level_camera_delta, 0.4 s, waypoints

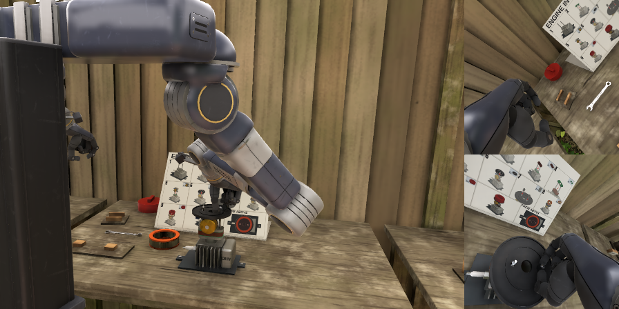R -19 370 1031, 0 100 0, 52 0 85, 2, tips 14 34 107, 18 57 109, 7 45 63, -10 43 56, -22 41 51. L -501 266 1221, -5 100 7, -49 3 -87, 16, tips 17 -25 106, 17 -69 108, 6 -43 74, -10 -41 66, -22 -40 59. Base. Camera 533, 1 18 98, 100 -3 0

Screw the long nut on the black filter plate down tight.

R500496499500500500511t502495500i499511499m499499507r500499506l500498505 L470559512513561505498t500500500i500503500m500500500r500500500l500500500 B500500499
